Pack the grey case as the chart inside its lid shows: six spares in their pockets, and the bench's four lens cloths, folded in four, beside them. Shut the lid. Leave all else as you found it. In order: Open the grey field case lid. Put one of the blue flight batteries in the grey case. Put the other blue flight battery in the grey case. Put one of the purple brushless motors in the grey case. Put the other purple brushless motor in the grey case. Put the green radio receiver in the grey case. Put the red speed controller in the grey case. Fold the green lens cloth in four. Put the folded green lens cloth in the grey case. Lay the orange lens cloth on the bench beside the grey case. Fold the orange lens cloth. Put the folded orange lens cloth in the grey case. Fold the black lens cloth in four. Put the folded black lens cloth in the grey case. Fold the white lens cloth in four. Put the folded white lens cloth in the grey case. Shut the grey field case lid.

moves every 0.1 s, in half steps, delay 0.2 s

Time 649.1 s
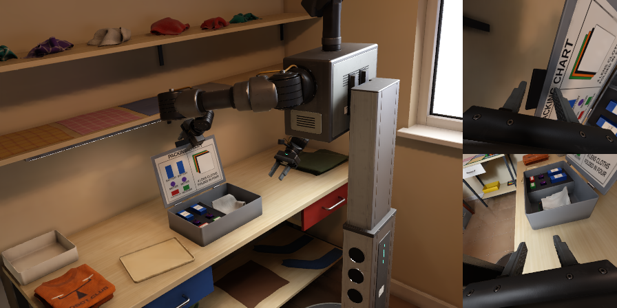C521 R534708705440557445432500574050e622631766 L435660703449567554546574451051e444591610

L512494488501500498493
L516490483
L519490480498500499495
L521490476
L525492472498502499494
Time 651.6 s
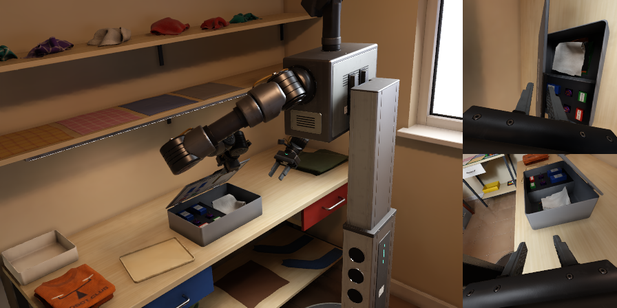C521 R534708705440557445432500574050e622631766 L478675661467571562534570437026e454622563

L519558476e597580446
L518564477502500501504e577558461
L515564480e556536476
L513560484502500501500e539524486
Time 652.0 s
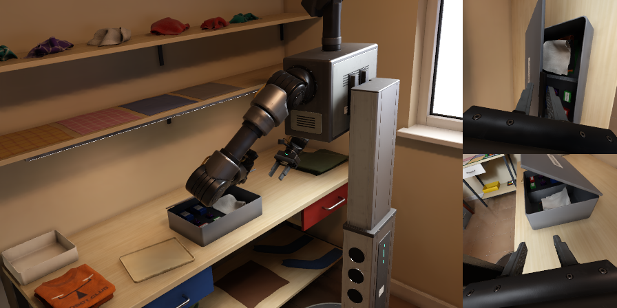C521 R534708705440557445432500574050e622631766 L483687654467572562534570437026e473640549

L511556489e528518495
L509552493e520516498
L509548495e517514501
L507544494500500500503e513510501
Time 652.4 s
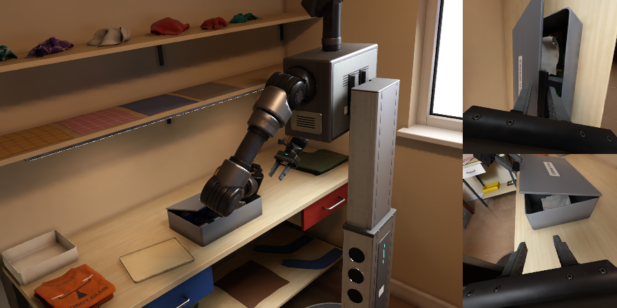C521 R534708705440557445432500574050e622631766 L486699651467571562534571438030e482646546

L504538495
L503534497
L503528499
L500522500
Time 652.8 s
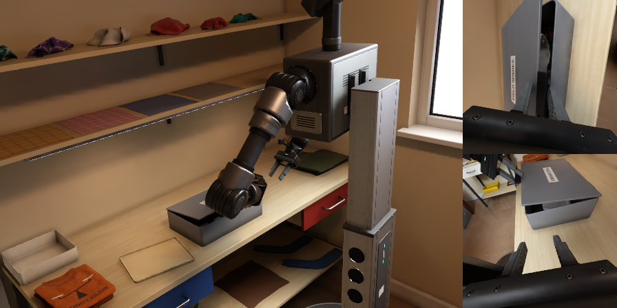C521 R534708705440557445432500574050e622631766 L487709650467571562534571438033e485648546

L500518500
L500514500
hold
hold
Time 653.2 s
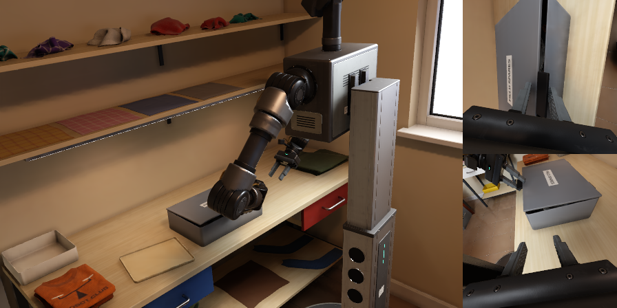C521 R534708705440557445432500574050e622631766 L488714649467571563534571438033e486650547

hold
L503500497488500493506
L504498495475500487512
L504496495470500485500
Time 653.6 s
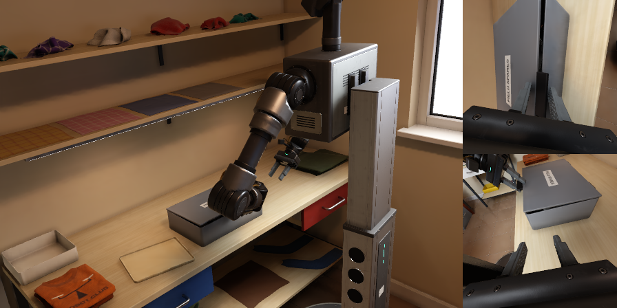C521 R534708705440557445432500574050e622631766 L488715649467571562534571438033e487650547

L505498493470502485513e437468541
L501498492473500486500e433468554
L501498494475500487500e439474567
L500500496477500488500
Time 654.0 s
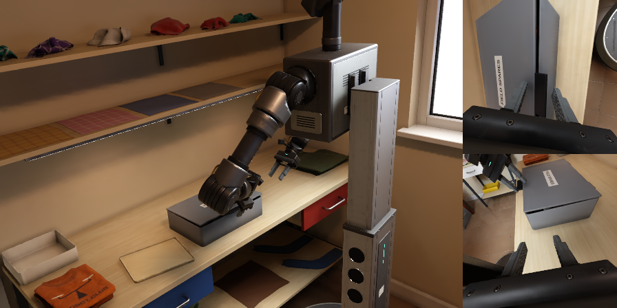C521 R534708705440557445432500574050e622631766 L489715649475584548540554426048e478646552

L498502495475500487500e466494590
L500504496473500486500
L497502497473500486500
L497504497477500488500e477488575
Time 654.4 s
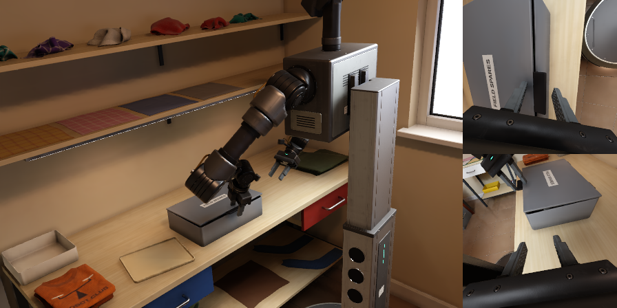C521 R534708705440557445432500574050e622631766 L489714648483592534543538418048e468643566

L499508497
L499514497e490492518
L500516496e498496506
L499510497
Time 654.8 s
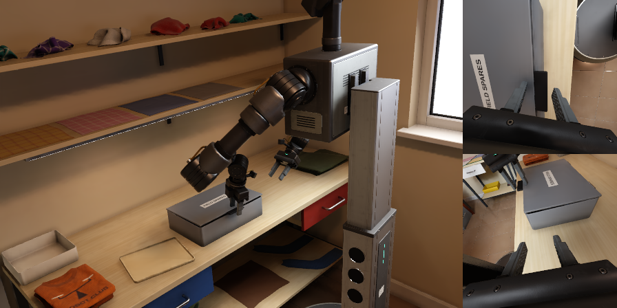C521 R534708706440557445432500574050e622631766 L489715647489597521545524414048e464641580

L501512498
L500514500
hold
hold
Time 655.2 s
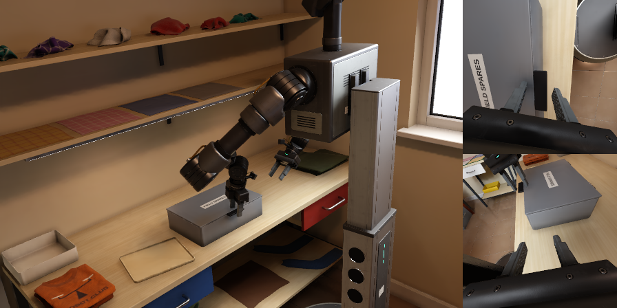C521 R534707705439557445432499574050e622631766 L489716647489597521545524414048e463640580

L501504498500498500500
L500498500504500502500
L501496503515500506500
L503498503526500511497e531512407
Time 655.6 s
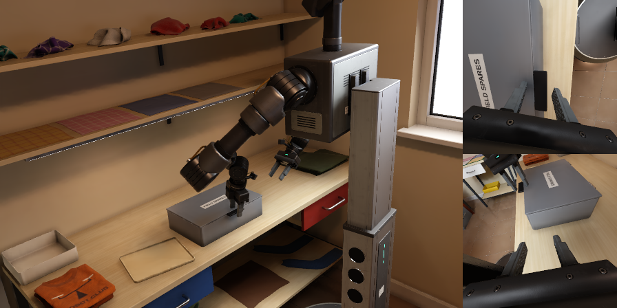C521 R534708705439557445432500574050e622631766 L489716647488597522546525415049e463641579

L504500502529500514500
L498500499527500514500e549514399
L493500501525500513500
L490502504523500512500
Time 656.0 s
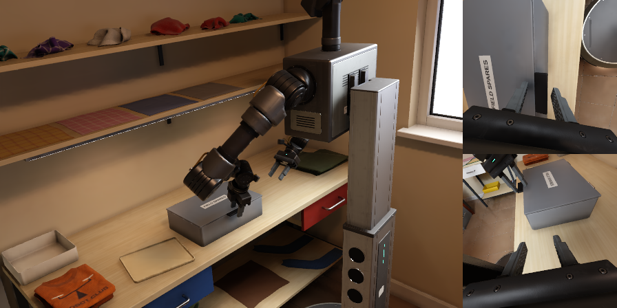C521 R534708705440557445432500574050e622631766 L489716648482592535543540419045e468643565

L491502507522498514495
L494502508522498514500
L494498508521500511500
L495496507514500508500
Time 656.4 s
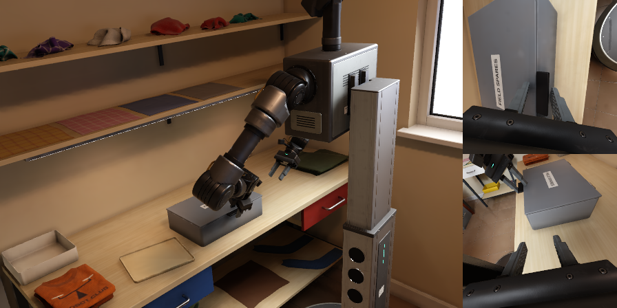C521 R534708705440557445432500574050e622631766 L488717649474583549539555427040e476645553

L497494503
L498492504
L498490504
hold
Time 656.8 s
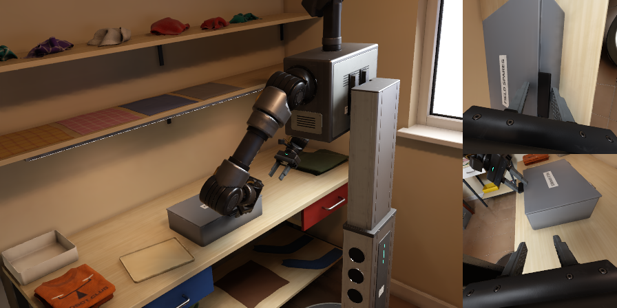C521 R534707705440557445432500574050e622631766 L488717650470577556536564432041e480648551

hold
hold
hold
L500500500
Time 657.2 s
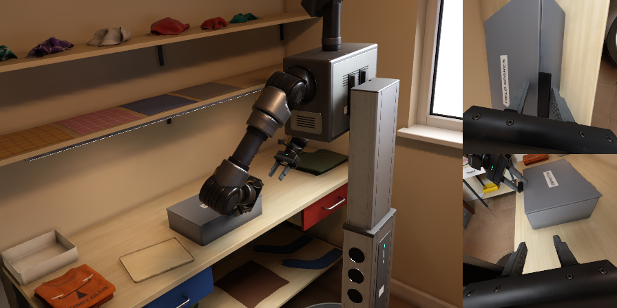C521 R534708705440557445432500574050e622631766 L487716650470577557536564432041e480648551

L500502500
L500504500
L499504502
hold
